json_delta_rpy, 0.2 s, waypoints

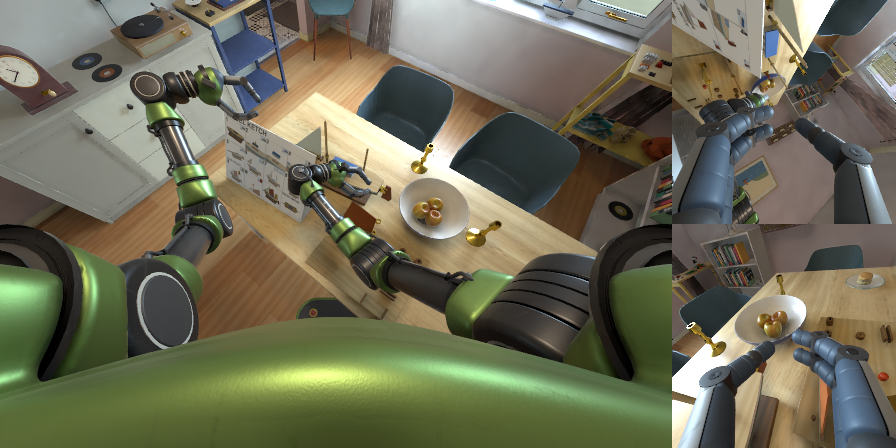R 532 -104 1025, -17 -90 -39, -97 24 -11, 19, tips 0 -19 146, 12 17 146, -12 17 146. L 678 242 1228, 4 -84 -54, 77 -32 55, 24, tips 0 21 145, 12 -20 146, -12 -19 146. Base. Head 0 66. Camera 95 2 1689, 41 0 -91, 0 -100 0

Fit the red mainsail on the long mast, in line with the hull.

{"right": {"position": {"x": -30.9, "y": 5.0, "z": -7.8}, "rotation": {"roll": 5.5, "pitch": 3.0, "yaw": -8.8}, "thumb": {"thumb_x": 0.0, "thumb_y": -0.4, "thumb_z": -0.6}, "index": {"index_x": 0.0, "index_y": 0.3, "index_z": 0.1}, "middle": {"middle_x": 0.0, "middle_y": 0.3, "middle_z": 0.1}}, "left": {"position": {"x": 0.1, "y": -0.1, "z": -0.1}, "thumb": {"thumb_x": 0.0, "thumb_y": 0.1, "thumb_z": 0.0}, "index": {"index_x": 0.0, "index_y": -0.1, "index_z": -0.1}, "middle": {"middle_x": 0.0, "middle_y": 0.1, "middle_z": 0.0}}}
